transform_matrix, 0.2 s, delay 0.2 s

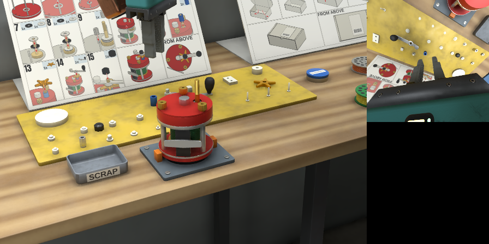R 751 220 137, 0 0 -100, -35 94 0, 23. Base. Camera -62 898 515, 66 -60 -45, -69 -73 -3
matrix: -0.938 -0.347 -0.001 0.751 -0.347 0.938 0.003 0.220 0.000 0.003 -1.000 0.137; gripper: 0.023
base: 0.000 0.000 0.000

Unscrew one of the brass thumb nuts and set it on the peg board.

matrix: -0.777 0.629 0.002 0.701 0.629 0.777 0.000 0.240 -0.001 0.001 -1.000 0.163
